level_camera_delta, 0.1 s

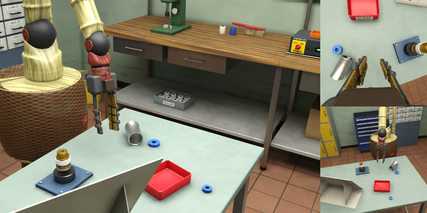R -168 592 1118, 10 97 -21, -73 -7 -67, 44. Camera 704, 1 42 91, 100 -2 0

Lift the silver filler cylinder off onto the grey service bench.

R515500532491511494540
